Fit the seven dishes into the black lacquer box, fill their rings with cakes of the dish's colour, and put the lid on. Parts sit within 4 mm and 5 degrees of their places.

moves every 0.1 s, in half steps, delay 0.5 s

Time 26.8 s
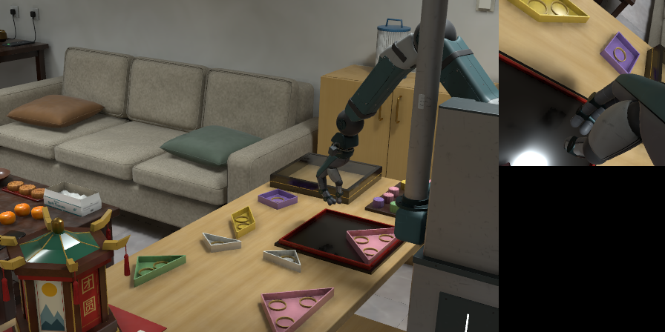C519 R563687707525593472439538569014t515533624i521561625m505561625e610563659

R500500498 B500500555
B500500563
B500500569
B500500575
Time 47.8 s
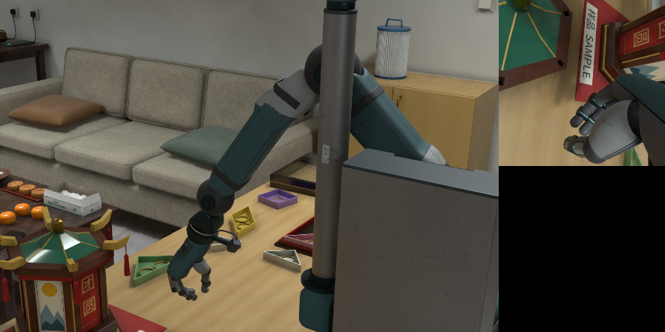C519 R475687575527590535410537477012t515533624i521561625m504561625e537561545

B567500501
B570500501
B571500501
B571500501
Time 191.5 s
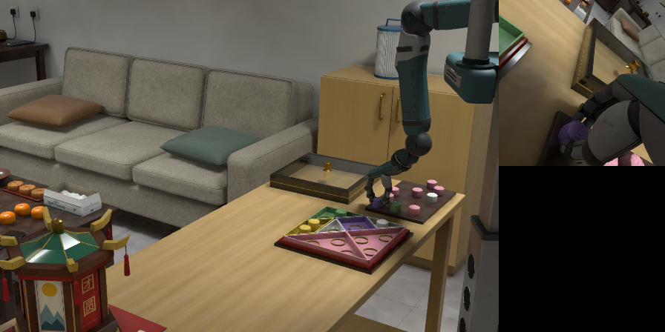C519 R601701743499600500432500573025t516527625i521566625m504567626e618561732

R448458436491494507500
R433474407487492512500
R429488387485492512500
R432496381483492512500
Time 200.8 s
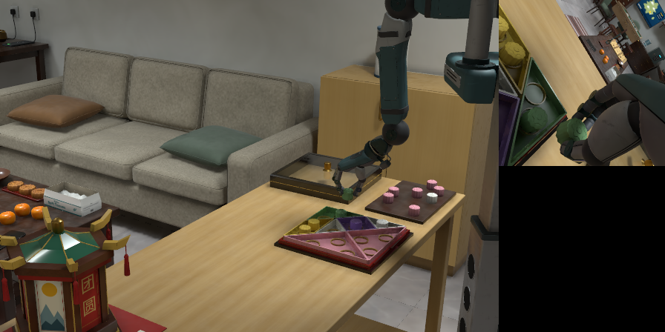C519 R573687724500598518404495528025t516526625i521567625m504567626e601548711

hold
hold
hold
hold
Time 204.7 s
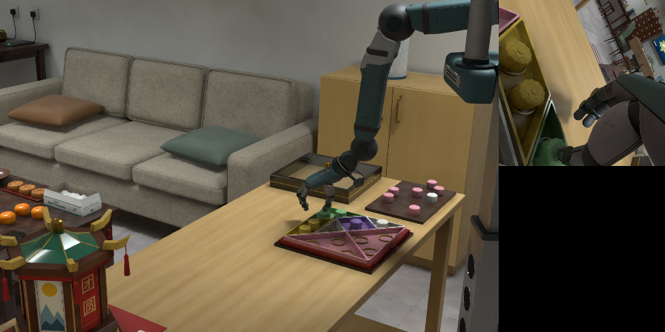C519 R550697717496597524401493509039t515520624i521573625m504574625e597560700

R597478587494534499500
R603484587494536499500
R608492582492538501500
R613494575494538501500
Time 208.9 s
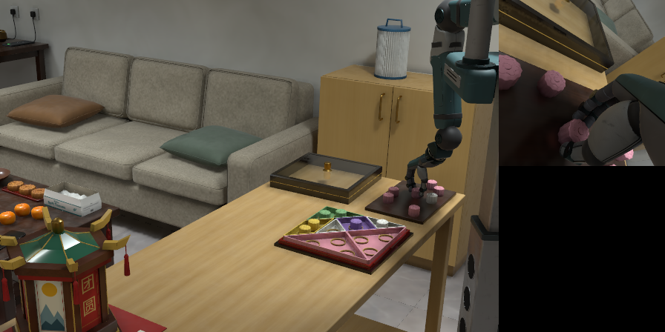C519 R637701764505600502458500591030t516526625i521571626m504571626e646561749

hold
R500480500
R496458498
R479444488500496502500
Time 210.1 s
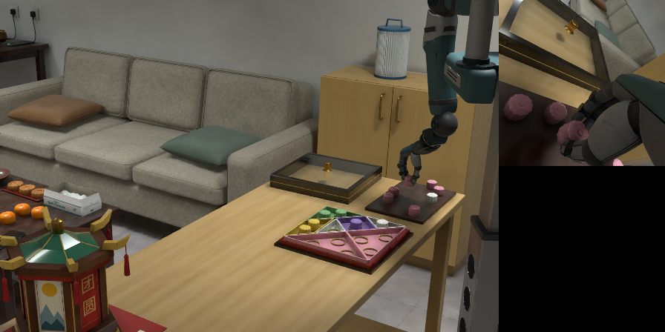C519 R626688758502600503450498587025t516527625i521567625m504567626e638549747

R416502381497470510500
R427504374495470509500
R437504370495470509500
R446506365493470509500
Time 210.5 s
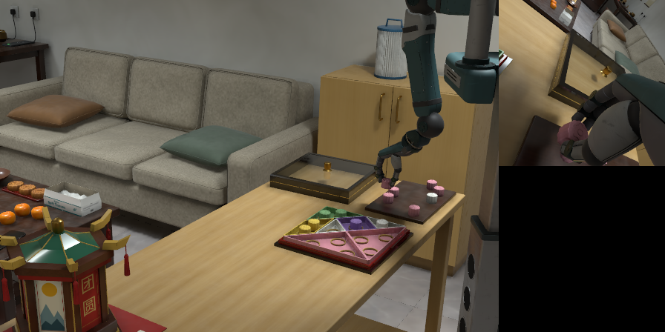C519 R605685740495600502434495575025t516527625i521567625m504567626e620547734

R454510364493470509500
R465518371493470509500
R476524382495474507500
R488530415495482505500
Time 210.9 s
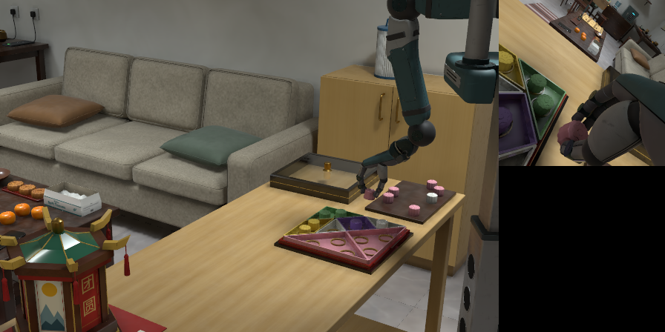C519 R589685716489599498420492559025t516527625i521567625m504567626e604549716

R494530450496490502500
R497522478
hold
hold
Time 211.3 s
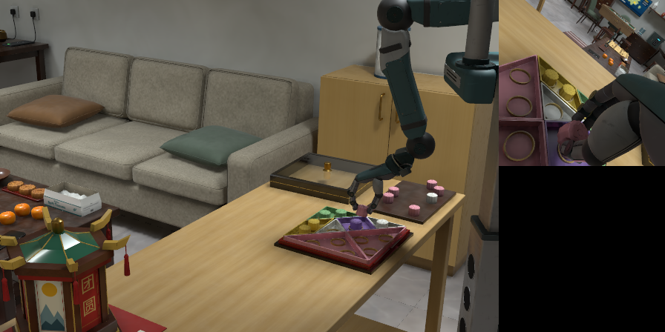C519 R581688690485598492410489542025t516527625i521567625m504567626e594553695

hold
hold
R500514500
R500528500
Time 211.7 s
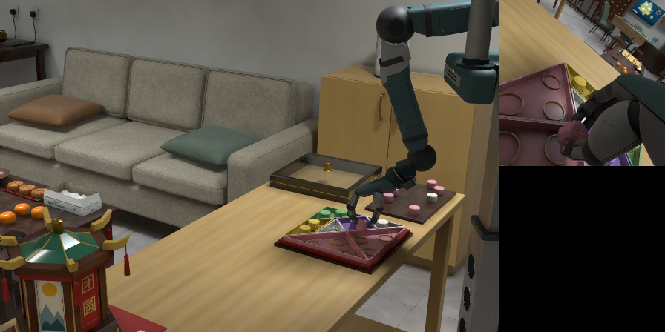C519 R580693681484598488407489536025t516527625i521567625m504567626e592560685

R500536502
R502530502
R506518503
R506506503
R504504504
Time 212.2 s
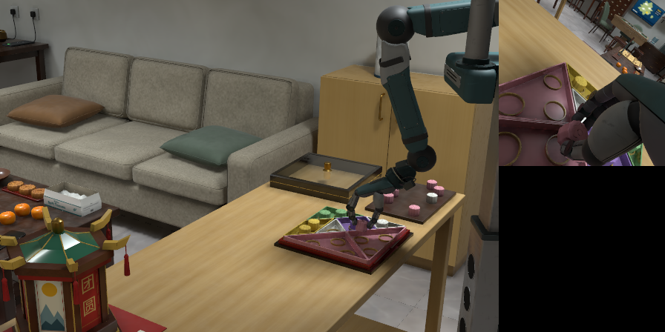C519 R580693681484598488407489536025t516527625i521567625m504567626e592561685

R502504502
hold
hold
hold
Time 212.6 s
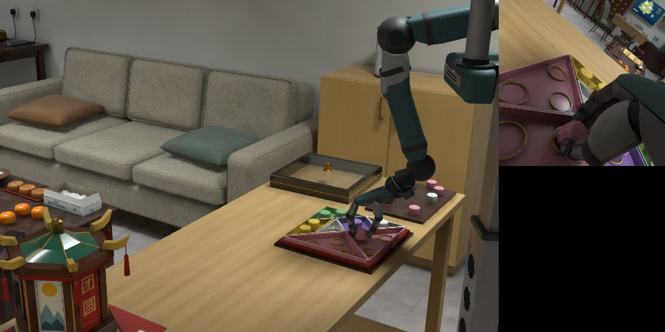C519 R580699681484598488407489536025t516527625i521567625m504567626e593566685

Rt499493500i500508500m500507500
R500498500t499491499i500509500
R500496500
R500490500t500497500i500502500
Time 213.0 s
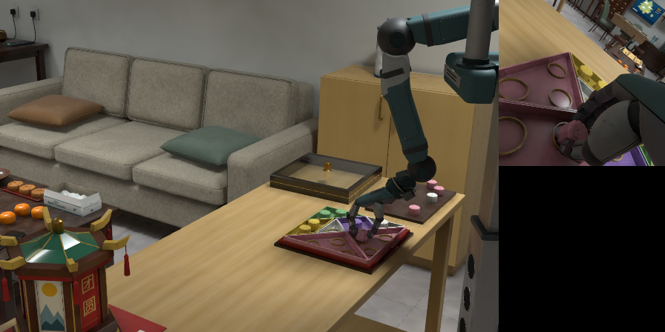C519 R580700682484598489407489536025t516527625i521567625m504567626e593567685

R500480500t500501500i500499500
R496472500
R468478506
R447492508502498500500
R455504507
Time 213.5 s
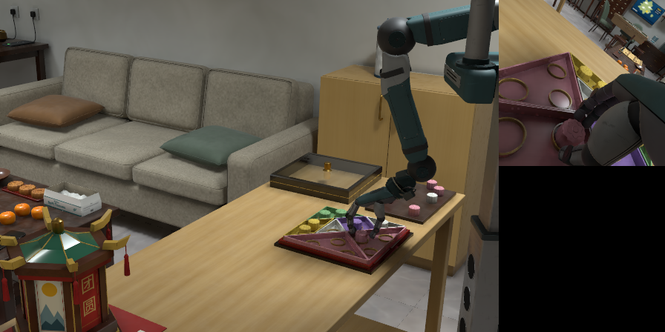C519 R580700682484598489407489536040t515519624i521575625m504573626e593567685

R482508504
R501488506
R506462515500504500500
R515448545502510500500
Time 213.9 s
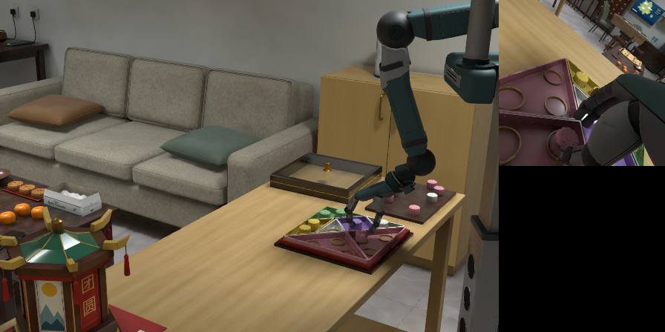C519 R578695682484598489407489536039t515520624i521574625m504574626e593562685

R529446575506516497500
R544456602507522493500
R556468614507526493500
R566480615507528491500
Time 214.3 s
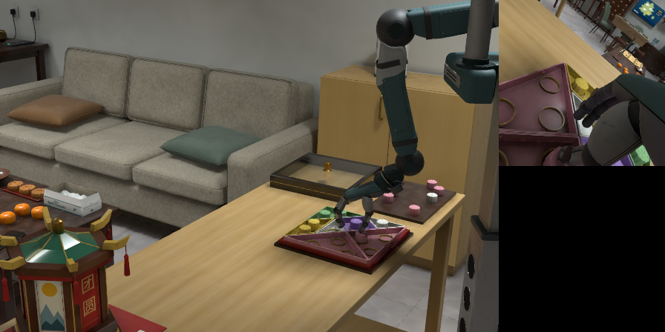C519 R573695683484598489407489535039t515520624i521574625m504574626e592561685

R576486614507528491500
R585492609507528491500
R591496604507528491500
R598500597505528489500
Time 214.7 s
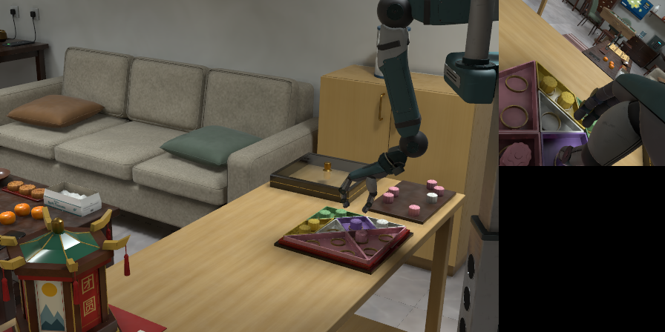C519 R578685697485599494411489544039t515520624i521574625m504574626e595550697

R605500591505528489500
R612502582505528489500
R619504575505528489500
R624510564503528488500
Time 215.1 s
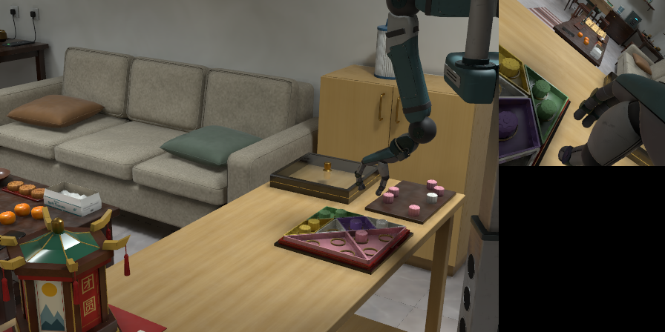C519 R592682720490600500421492560039t515520624i521574625m504574626e605546717

R625514554501528488500
R618522543501526490500
R602530530501522492500
R568538516501514494500
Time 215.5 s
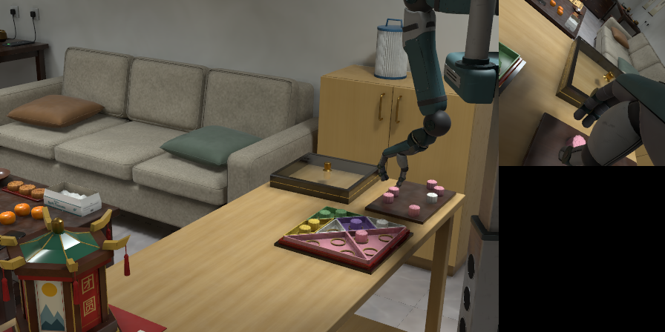C519 R612682738497600505434495575039t515520624i521574625m504574626e620546735

R535538508500508496500
R512526503
hold
hold
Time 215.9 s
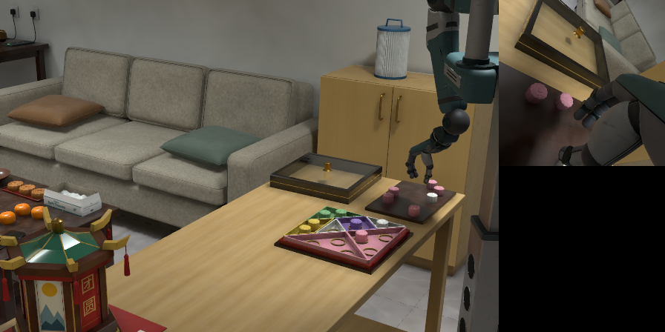C519 R636685750506600505449498586039t515520624i521574625m504574626e640548747

hold
R501520508
R501538512
R503546510
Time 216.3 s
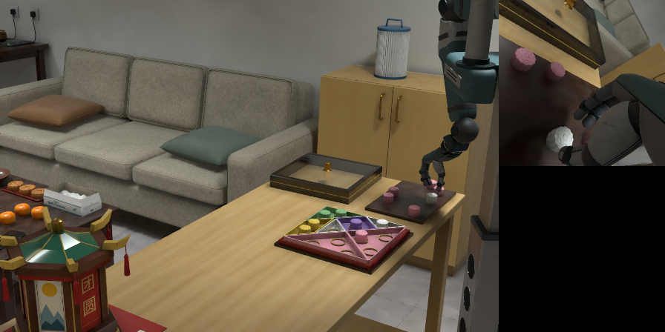C519 R645692752509599505455500590039t515520624i521574625m504574626e648555751

R502540504
R500526500
hold
hold
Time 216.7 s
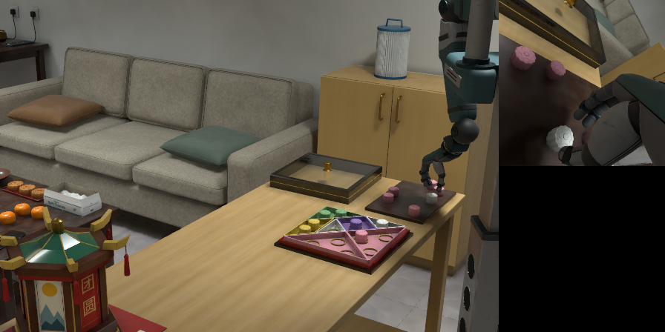C519 R645693752509599505455500590039t515520624i521574625m504574626e649556751

hold
Rt500506500i500497500m500496500
hold
Rt501506500
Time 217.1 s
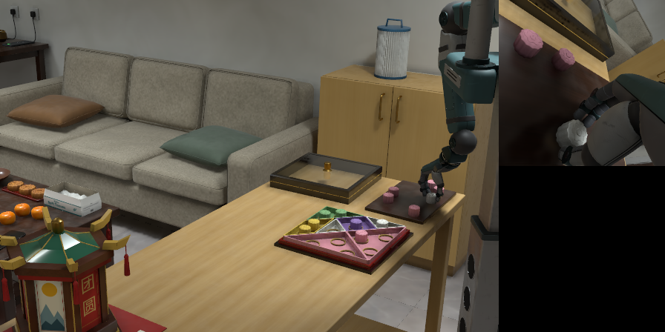C519 R646701754510599505456500590039t515520624i521574625m504574626e649563750

Ri500497500m500496500
Rm500496500
Ri500497500
Ri500497500
Ri500497500
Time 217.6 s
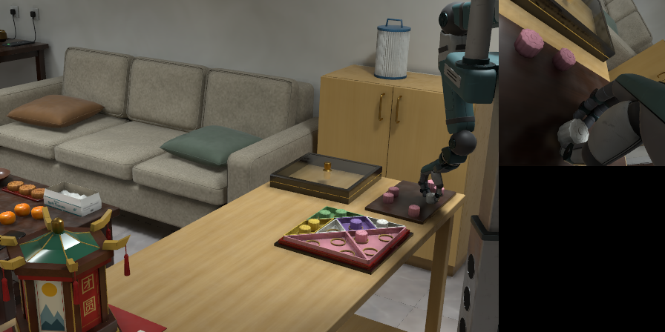C519 R646701754510599505456500590031t515525624i521571625m504570626e649563750

hold
hold
hold
R500482500
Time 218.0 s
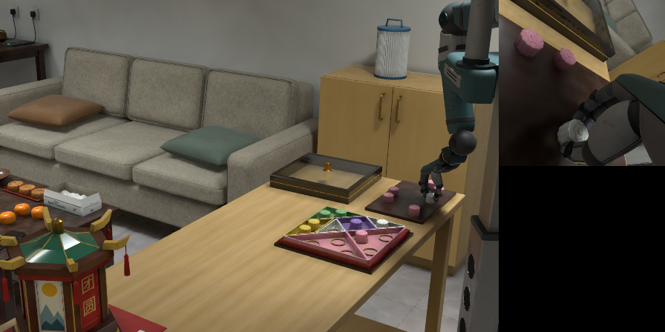C519 R646701754509599505456500590027t516526624i521569625m504567626e649563750

R498462500
R484448500502492500500
R463446496502484498500
R428452490499470494500
R399462481499458492500
R380474470501452492500
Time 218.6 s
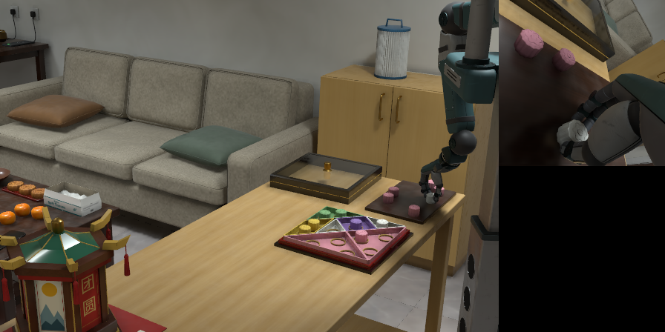C519 R646700754510599505456500590026t516526624i521567626m504567626e649562750

R375482460503450492500
R375490450503448492500
R376494442503448492500
R381498431503450492500
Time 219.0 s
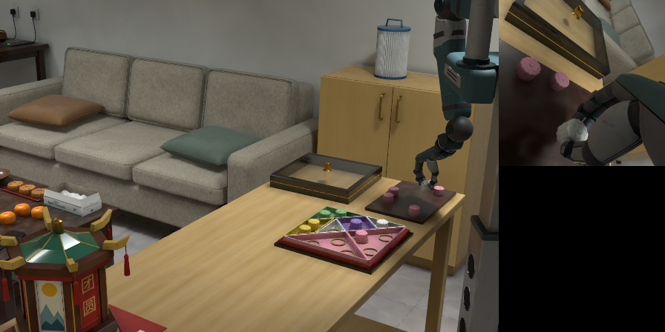C519 R638690753511599507446500584026t516526624i521567626m504567626e642552748

R385498425503452494500
R392500416503452494500
R397502409503454494500
R404504402503454494500
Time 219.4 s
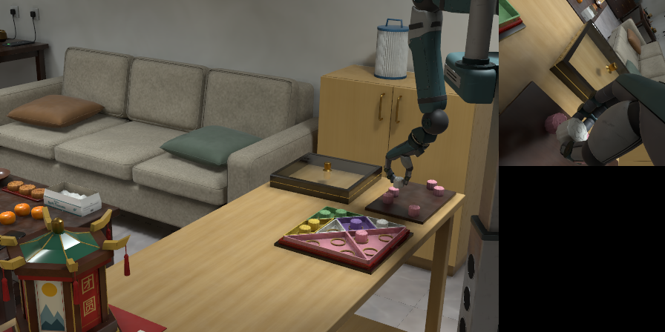C519 R614685746514598513420503560026t516526624i521567626m504567626e623545737

R410504398505454495500
R417508391505454495500
R425512388505456495500
R437516394504460498500
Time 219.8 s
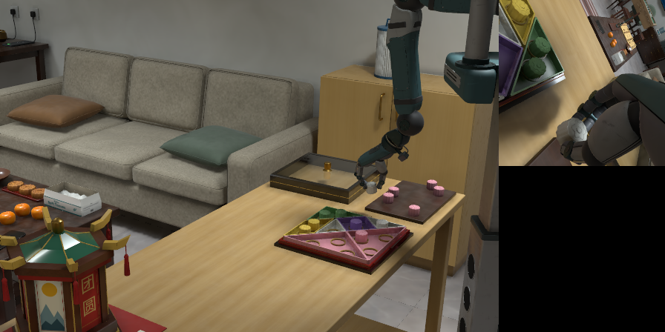C519 R592685732514597521405507529026t516526624i521567626m504567626e607543720

R449520405504466498500
R468526431502478500500
R483528460500488500500
R494520483
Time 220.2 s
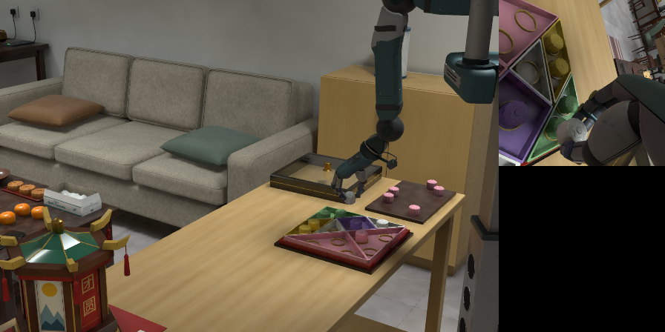C519 R573686712510595528401511497026t516526624i521567626m504567626e597543702

hold
hold
hold
hold
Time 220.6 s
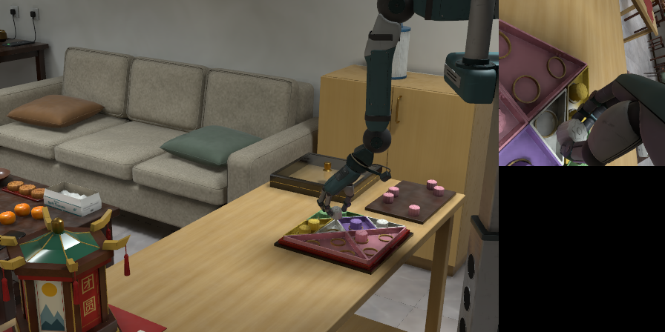C519 R563690694505594533405514474026t516526624i521567626m504567626e592547687

hold
R500514502
R500528502
R500534502
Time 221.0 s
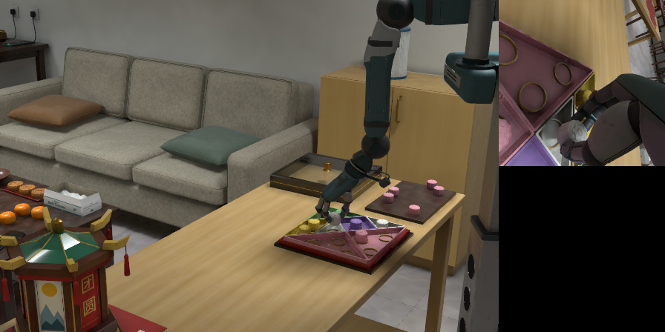C519 R562693692504594533405514472026t516526624i521567626m504567626e592550685

R500528500
R500518496
R499506492
R499500494
Rt500502500
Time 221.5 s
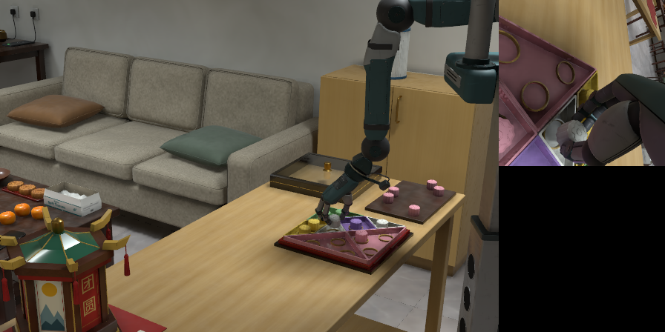C519 R562696692504594533405514472026t516526624i521567626m504567626e592553685

hold
hold
Rt500503500
Rt500503500
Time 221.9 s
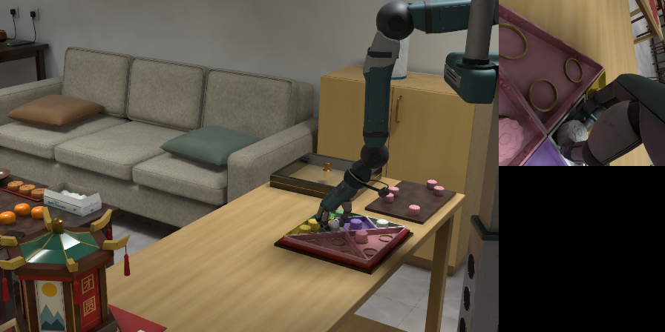C519 R562700691504594533405514472026t516526624i521567626m504567626e592557685

R500500498t500504500
Rt500502500
Rt500500499
Rt500499500
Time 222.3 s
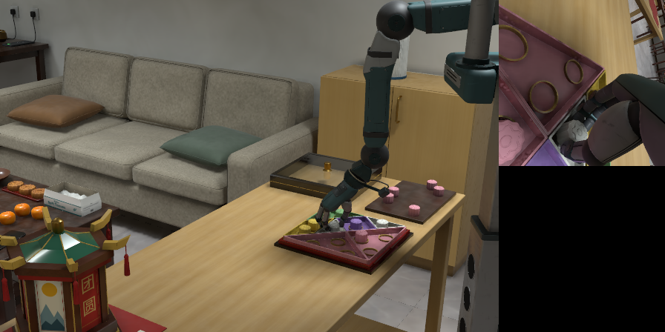C519 R562700691504594533405514472025t516527625i521567626m504567626e592557684

hold
hold
Rt499493500i500507500m500507500
R502498500t499491499i500509499
R502494502t499490499i500508500
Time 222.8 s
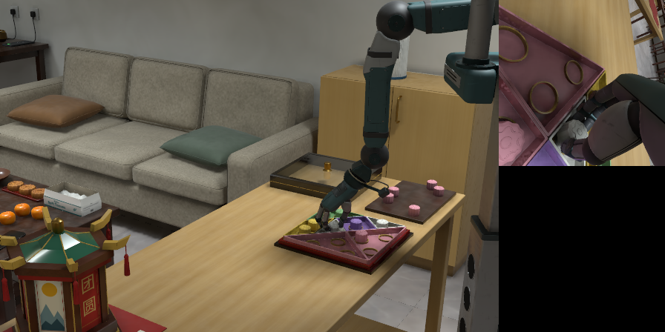C519 R562700691504594533405514472024t516528625i521567626m504567626e592557684

R500490502t500496500i500502500m500504500
R500480502t500501500
R504472504m500500499
R526478519500506500500m500499500
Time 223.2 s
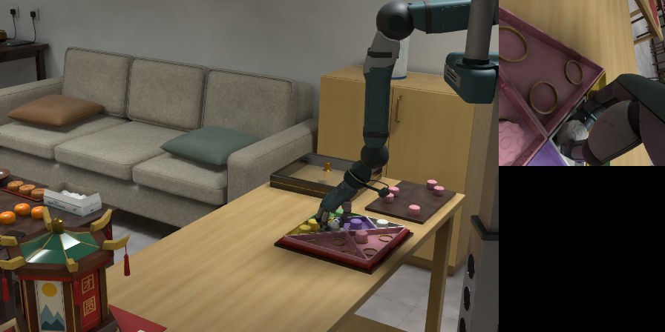C519 R561700691504594533405514472027t516526625i521568626m504568626e592557684

R546492533500512500500
R537504528
R516506514500504500500
R503488510500502500500
